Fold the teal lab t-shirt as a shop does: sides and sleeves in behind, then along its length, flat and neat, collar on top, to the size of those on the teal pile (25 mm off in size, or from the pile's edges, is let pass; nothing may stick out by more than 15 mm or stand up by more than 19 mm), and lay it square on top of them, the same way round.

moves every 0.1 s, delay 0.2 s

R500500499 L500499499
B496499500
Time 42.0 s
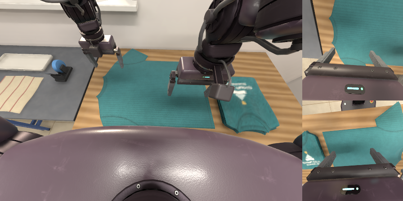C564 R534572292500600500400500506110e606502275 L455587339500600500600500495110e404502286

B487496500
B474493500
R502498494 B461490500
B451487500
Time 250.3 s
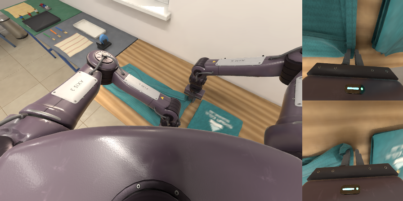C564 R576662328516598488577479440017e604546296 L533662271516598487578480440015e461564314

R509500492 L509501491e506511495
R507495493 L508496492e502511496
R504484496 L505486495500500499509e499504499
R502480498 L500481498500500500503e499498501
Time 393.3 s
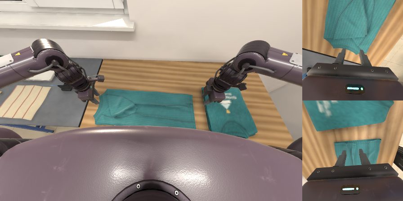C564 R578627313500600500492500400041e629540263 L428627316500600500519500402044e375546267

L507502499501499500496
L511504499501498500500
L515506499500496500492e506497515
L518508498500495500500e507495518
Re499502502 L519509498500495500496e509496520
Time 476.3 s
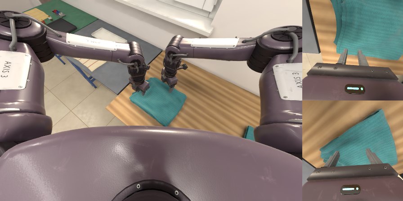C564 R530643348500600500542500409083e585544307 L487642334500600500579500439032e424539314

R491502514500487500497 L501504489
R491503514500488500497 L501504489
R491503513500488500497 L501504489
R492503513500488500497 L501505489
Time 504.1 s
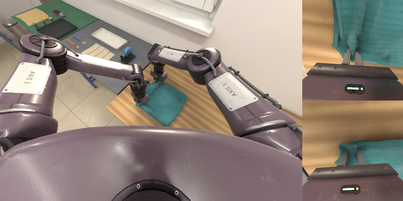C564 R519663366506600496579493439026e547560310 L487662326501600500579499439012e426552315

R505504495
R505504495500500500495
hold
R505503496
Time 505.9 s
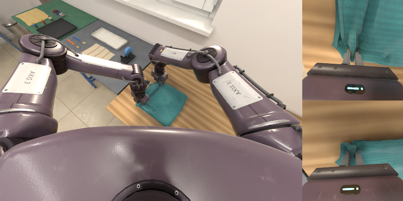C564 R520662365506600496578493438016e550559310 L487662325501600500579499439012e426552315

R506487496502500504505 L505486495500501501505
R508481495502500503500 L506481494
R508479493502500502500 L507479492
R509478492 L509479491
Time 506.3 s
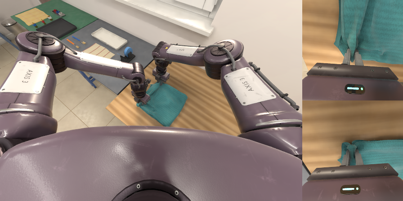C564 R521658364502600498579498439015e558555311 L488658324501600500579500438012e426550314

R510479491500501500505 L511480491499501501500
R512481490 L512481491
R513482490 L513482490e510490502
R515482488 L514483488e510489503
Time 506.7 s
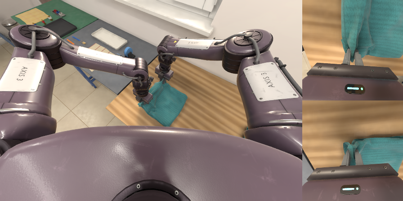C564 R525649361501600500579500438014e569548311 L493649321500600500578500438012e427546315

R516483487 L515484486
R515485488 L516486486
R513490488 L513490488500501500500
R510492492 L509492492
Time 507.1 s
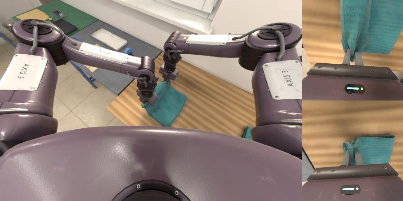C564 R532644356501600500579500438014e578543309 L499644315500600499578500438012e431544316

R505496495 L505496496
hold
R499499499500501500500 L499500499
hold
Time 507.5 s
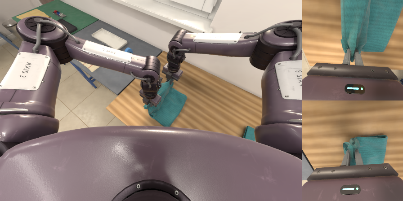C564 R535641353500600500579499438014e584541307 L502641313500600500578500437012e435543317

hold
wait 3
R499500500
hold
hold
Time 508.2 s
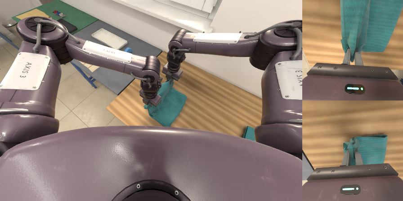C564 R535641353500600500578499438014e584541307 L502641313500600499578500437012e435543317

hold
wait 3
R501496497 L502497498
R503493495 L504494496
R506490494 L507490493501500500500
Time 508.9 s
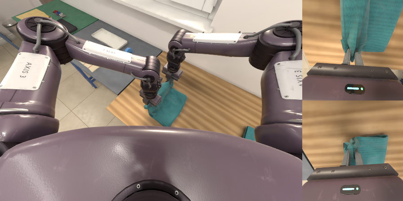C564 R535641353500600500578499438014e584541307 L502641313500600500578500437012e435543317

R509487492 L509487491
R511483490 L511483490e512485500
R513481489 L512481490e512479500
R513479489 L513480489e514482499
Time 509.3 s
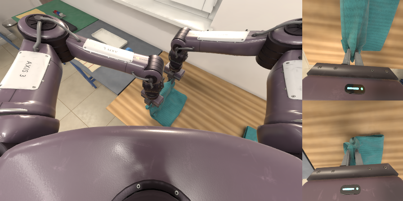C564 R537637351500600500578500438014e588539305 L505637311500600500578500437012e437541317

R512479489e513484491 L513480488e513481498
R512479489500500500500e510480490 L512479489e512478497
R512478490e511483490 L512478489e511481496
R512478489e512488490 L511478489e510486496
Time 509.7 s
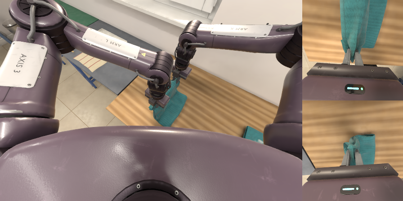C564 R543629347500600500578500438014e595533301 L511629306500600501578500437012e443532316

R512478489e512489489 L511478489e511483495
R512477490e510486488 L512478489e512478493
R512477489e508482487 L513478489e511481493
R512477489e508483487 L512477489e510487495
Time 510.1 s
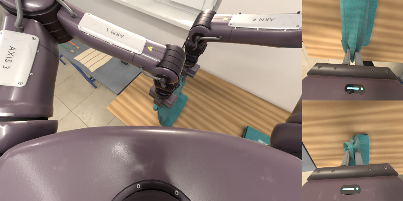C564 R549619342500600500578500438014e601526295 L516619302500600501578500437012e448524314

R511477490e507484487 L510477490e508488495
R508476492e503482488 L508477492e506482492
R506476494e501484489 L506476494e503478489
R503475496e499484490 L503475496e500481490
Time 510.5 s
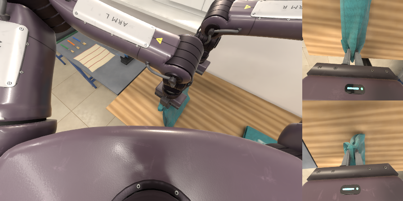C564 R554609338500600500578500438014e605519289 L522609298500600500578500437012e453517311

R502474496500501500500e497482491 L501474497e497486492
R502474497500502500500e497483491 L500474499499502500500e496487493
R503475497500502500500e496484492 L499476500499503500500e496483490
R502477498500503500500e495484492 L498478500500502500500e496480486
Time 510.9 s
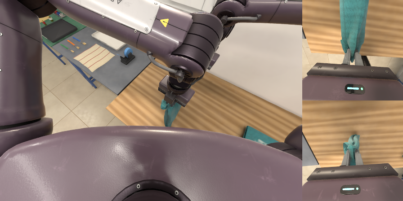C564 R556598337500600500578500437014e605511283 L524598296500600501578500437012e453508307

R502480498e495488494 L499480500500502500500e496484488
R501485498500502500500 L498485500500502500500
R500490499 L498490500
R500494500
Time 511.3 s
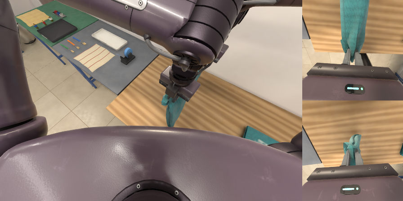C564 R558589336500600500576500435014e604504279 L524588297500600500575500434012e451500302

R499498499
hold
L499499498
hold
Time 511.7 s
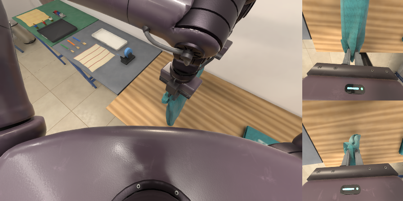C564 R558586336500600500575500434014e604503278 L524586297500600500575500434012e451499301

hold
L498499499
R498498499 L497499499
hold
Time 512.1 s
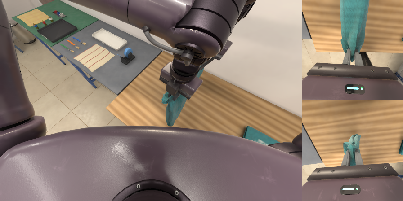C564 R558586336500600500575500434014e604503278 L524586297500600500575500434012e451499301

hold
hold
hold
hold
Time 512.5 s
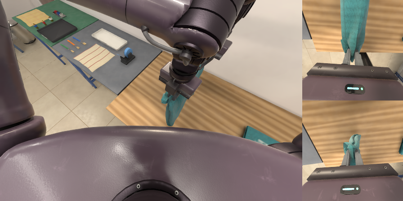C564 R558586336500600500575500434014e604503278 L523586297500600500575500434012e450499301

hold
B499496497
B496490492
B492483487
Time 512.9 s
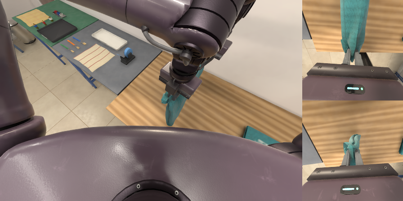C564 R558586336500600500575500434014e604503278 L523586297500600500575500434012e450499301

B489477482
B487470477
B484464472
B481459467
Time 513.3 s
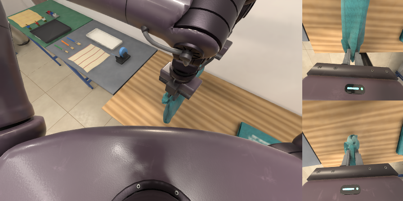C564 R558586335500600500575500434014e605503277 L524586297500600500575499434012e451499300

B479455464
B477451461
B475448458
B474445455
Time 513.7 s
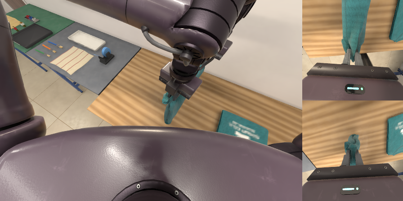C564 R558586335500600500575500434014e605503277 L524586297500600500575500434012e451499301

B473443454
L499500498500501500500 B473442454
B473442454
R498499499500501499500 L498499499 B473443454
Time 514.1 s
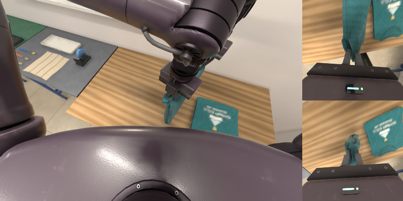C564 R558586335500600500575500434014e604503277 L524586297500600500575500434012e450499301

B473444454
B474446456
B476448459
B478452462
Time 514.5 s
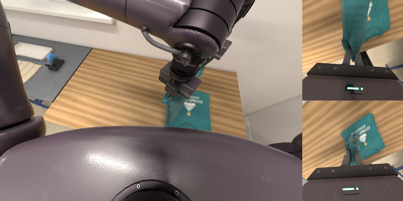C564 R558586336500600500575500433014e603503278 L523586297500600500575500433012e450499301

B480457465
B482462469
B485467474
B488472479
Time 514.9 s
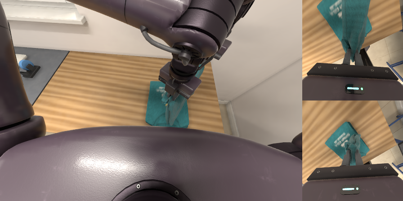C564 R557586336500600500575500433014e602503279 L523586297500600500575500433011e449499301

B491479483
B493486488
B496492494
L497499499500500499505
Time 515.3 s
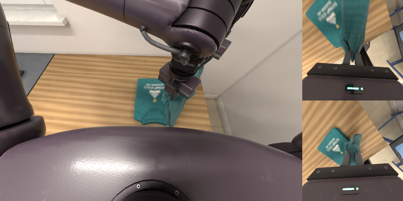C564 R557586336500600500575500433014e602503279 L523586297500600500575500433011e449499302

hold
L498500499500500500500
hold
hold
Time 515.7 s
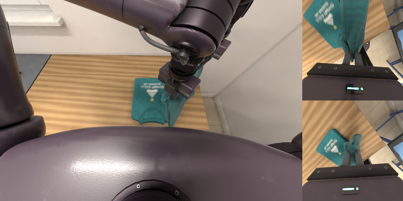C564 R557586336500600500575500433014e603503279 L523586297501600500575499434011e449499302

hold
hold
hold
hold
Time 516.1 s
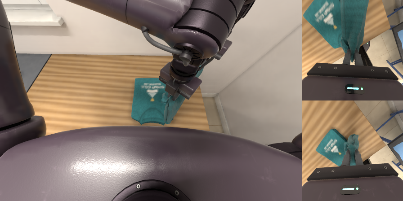C564 R558586336500600500575500433014e604503278 L523586297500600500575500434011e450499301

hold
hold
hold
hold
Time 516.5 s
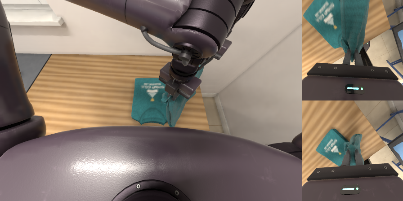C564 R558586336500600500575500433014e604503278 L523586297500600500575500434011e450499301

hold
hold
hold
hold
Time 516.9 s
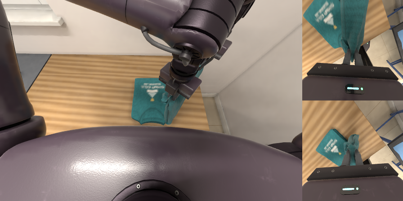C564 R558586336500600500575500433014e604503278 L523586297500600500575500434011e450499301

hold
hold
hold
hold
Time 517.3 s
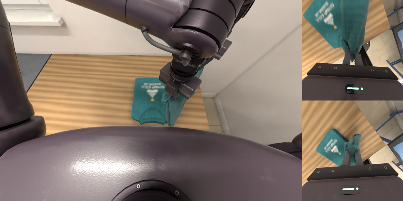C564 R558586336500600500575500433014e604503278 L523586297500600500575500434011e450499301

hold
hold
hold
hold
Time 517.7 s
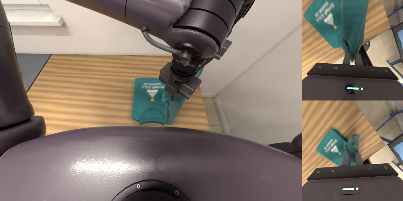C564 R558586336500600500575500433014e604503278 L523586297500600500575500434011e450499301

hold
hold
R498499500500501500500 L497499502500501500500
R497499502500502500500 L494498505500503500500
R495498504500504500500 L491498509500504500500
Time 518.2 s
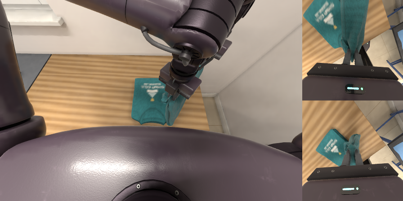C564 R558586336500600500574500433014e604503278 L523586297500600500575500433011e450499301

R494497506501506500500 L488498512500505500500
R494497508501507500500 L485498516500507500500
R493498510500507500500 L484498519501508501500
R493498511500508500500e487496508 L482498522501508501500
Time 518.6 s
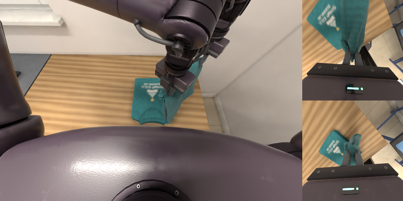C564 R556585339500600500570500428014e602503280 L519585302500600500570500429011e447499301

R492497512501509501500e485493506 L481497524501509500500
R491496513502509501505e487495506 L481497525501509500500
R491497513502509500500 L481498526501509501500
R491498513501510501500 L482498527501509501500
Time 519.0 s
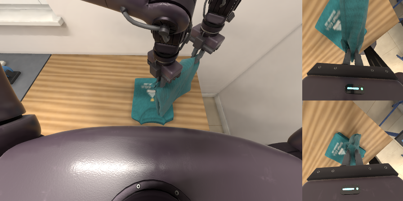C564 R553585344499600501560501420014e598501282 L512585313500600501560501420011e440498300

R492499514501509501500 L483498527502509501500e495497496
R492499514501509501500 L484499527502509501500e497496496
R491498513502509501500 L484499527502508501500
R491498514502508500500 L484498527502508501500
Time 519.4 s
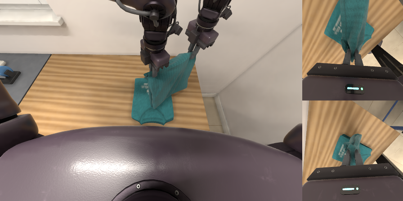C564 R550584351498600503549503413013e593502286 L505584325498600503549503413011e437497299

R491498515502508500500 L485498527502508501500
R491499515502508501500 L485499528502508501500
R492499515502508501500 L486500528502508501500
R493499515502508501500 L488500527502507501500
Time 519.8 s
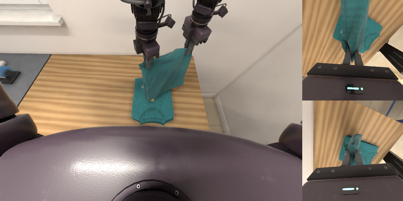C564 R546584358498600506538506408013e589503290 L499584338498600505538506407011e436497298

R492499516502508501500 L488499527502507500500e506501502
R492499516502507500500 L488499527502507500500e507501502
R492499515503507500500 L488499528503507501500e508503504
R492500516503507501500 L489501528503507501500e509505505
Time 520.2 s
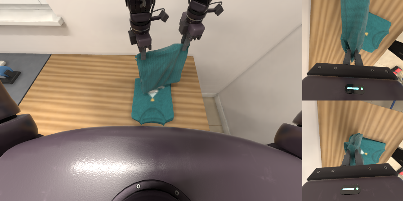C564 R543584365497600508527509404013e584505294 L493584351498600508527508404011e437497299

R492501516503507501500 L490501528503507501500e509505505
R493501517503507500500 L490500528504507501500e508508508
R493501517503506500500 L490500528504506500500e505513511
R492501517503506501500 L490502528503506500500e505516512
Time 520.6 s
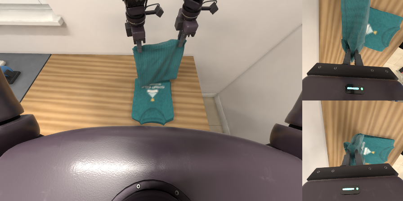C564 R540585373498599513516513402013e578507297 L489585364498599512516512402011e440498300

R492501517504506501500 L491502528503506500500e507517513
R493502517504506500500 L492501528504506501500e509515511
R494501517504506500500 L493501526504506501500e509515510
R495501515504505500500 L494501524504505500500e509516510
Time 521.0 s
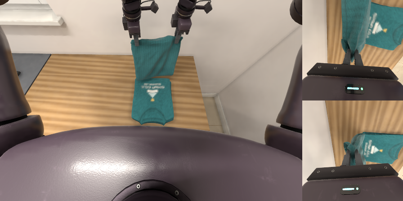C564 R537586382498598517508517402013e572510300 L485586378499599517507517402011e441504304

R495501514503505500500 L494502522504504500500
R496501512503504500500 L495501518503503500500
R497501509503503500500 L496501515503503500500
R499500506 L497500510e508512507
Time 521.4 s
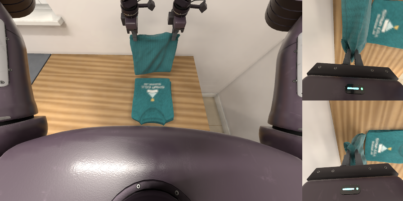C564 R534586389500598522500522402013e565513303 L483587389500598522500522402011e444509307

R499500503501501500500 L499500505501501500500e507512507
R499500501501501500500 L499500502501501501500e506508504
hold
hold
